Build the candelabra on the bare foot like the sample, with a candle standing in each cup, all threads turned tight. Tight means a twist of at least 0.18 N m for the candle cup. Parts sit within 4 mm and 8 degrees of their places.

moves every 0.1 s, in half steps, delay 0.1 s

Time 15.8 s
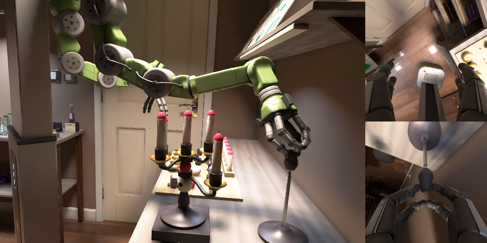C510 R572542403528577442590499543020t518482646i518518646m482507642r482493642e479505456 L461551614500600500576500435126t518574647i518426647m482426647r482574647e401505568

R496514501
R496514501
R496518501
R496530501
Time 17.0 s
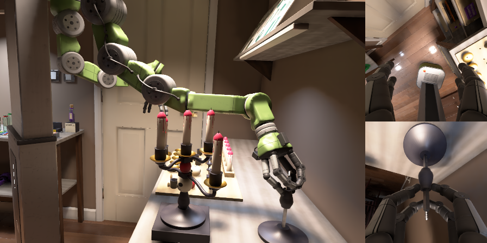C510 R572569403528577442590500543018t518483646i518517646m482507642r482493642e479510456 L461551614500600500576500435126t518574647i518426647m482426647r482574647e401505568

R496552501
R497532502
R497516502
R496506501
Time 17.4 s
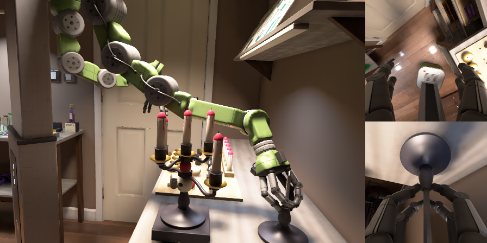C510 R572580403528577442590500543018t518483646i518517646m482506643r482494643e481510456 L461551614500600500576500435126t518574647i518426647m482426647r482574647e401505568

R496506501t500509497i500487495m500496498r500504498
R497506499t500503499i500495498m500499499r500501499
R496506501t500499500i500501500m500501500r500499500
R496506501t500498500i500501500m500501500r500499500
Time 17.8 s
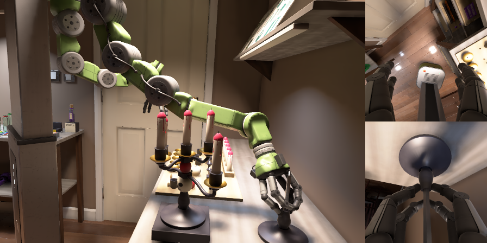C510 R572582403528576442590499543018t518483647i518517646m482506643r482494643e482510456 L461551614500600500576500435126t518574647i518426647m482426647r482574647e401505568

Rt500498500i500501500m500502500r500498500
Rt500498500i500501500m500503500r500497500
Rt500495500i500505500m500508501r500492501
Rt500490500i500510500m500515503r500485503
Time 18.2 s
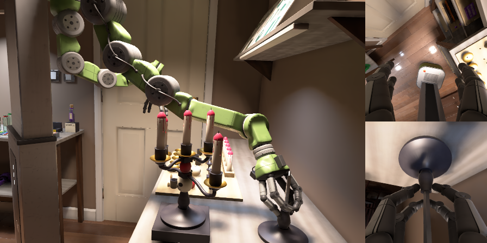C510 R572583404528577442590499543023t518481647i518520647m482508643r482492643e482510456 L461551614500600500576500435126t518574647i518426647m482426647r482574647e401505568

Rt500493500i500508500m500515503r500485503
Rt500497500i500503500m500511502r500489502
Rm500506501r500494501
hold
